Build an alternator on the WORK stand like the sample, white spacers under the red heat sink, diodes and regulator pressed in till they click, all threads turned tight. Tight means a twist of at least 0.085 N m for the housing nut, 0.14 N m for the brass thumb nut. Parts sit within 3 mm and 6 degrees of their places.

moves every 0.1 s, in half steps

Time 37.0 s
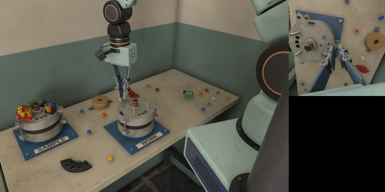C531 R480596415500600499416500555010e537465384

R500502500501614498500
R500502500500612500500
R500502500500612500500
R500502500500614500500
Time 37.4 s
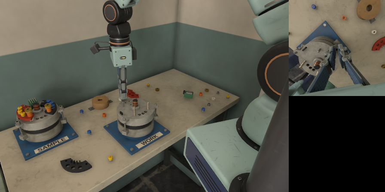C531 R480596415500600499486501599010e532464378

R500502500501614498500
R500502500501612498500e468498468
R500502500500612500500
R500502500500612500500
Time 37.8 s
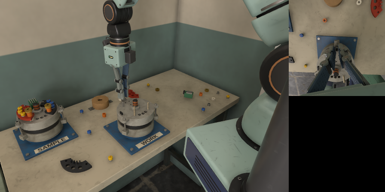C531 R481596415500600499564501577010e526464372

R500502500500614500500
R500502500501612498500
R500502500501614498500
R500502500502612501500
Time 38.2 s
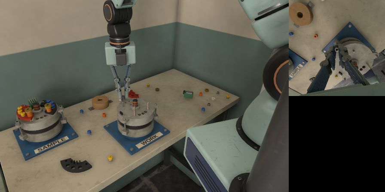C531 R481596416500600499600500503010e521464367

R500502500502614501500
R500502500501612498500
R500502500500612500500
R500502500500612500500
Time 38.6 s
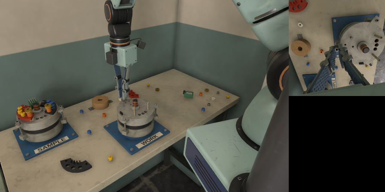C531 R481596416500600499569499427010e516465362

R500502500500612500500e466514467
R500502500501612498500
R498502499501614498500
R498502499500614500500
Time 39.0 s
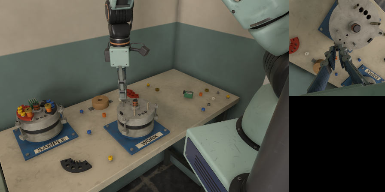C531 R481596416501600500492500400010e509468355

R499502497500612500500
R499502497501612498500e463526465
R498502499500612500500
R498502499500604500500
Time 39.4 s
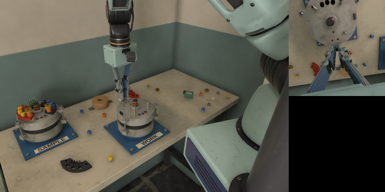C531 R481596416500600500421500439010e503473349

R498502499500588500500e469528471
R498500499500554500500
hold
R498500499500502500500
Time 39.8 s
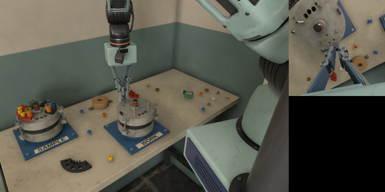C531 R481596416501600500405501468010e498476345

hold
R498500499500498500510
R498500499500498500508
hold
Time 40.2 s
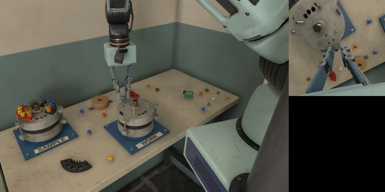C531 R481596415501600500405501468018e498476345

hold
R502502501500494500500
R500500500500462500500
R501500498498426499500
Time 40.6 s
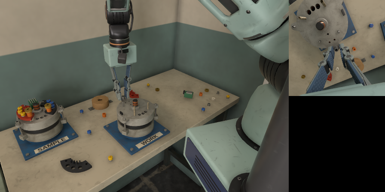C531 R481596415501600500413501450018e499476345

R502498501500400500500
R502500501500390500500
R500500500500386500500
R500500500500386500500
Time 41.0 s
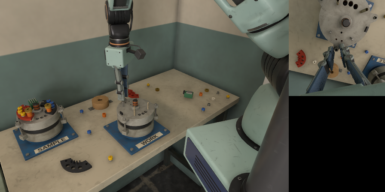C531 R481596415501600500477500403018e505471351

R500500500500386500500e525484525
R500500500500384500500
R500500500500386500500
R502498501498386499500
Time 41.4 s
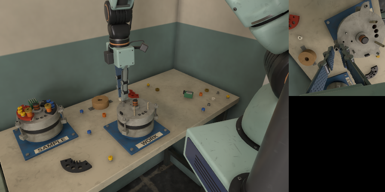C531 R481596415501600500559500419018e511467357

R502500501498384499500
R499500502500386500500
R500500500500384500500
R500500500498386499500
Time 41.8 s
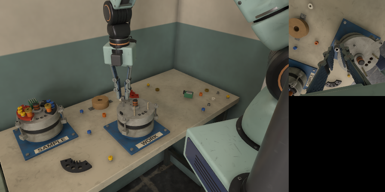C531 R481596415501600500600499492018e517465363

R500500500498386499500
R500500500497384501500
R500500500499384502500
R500500500500386500500
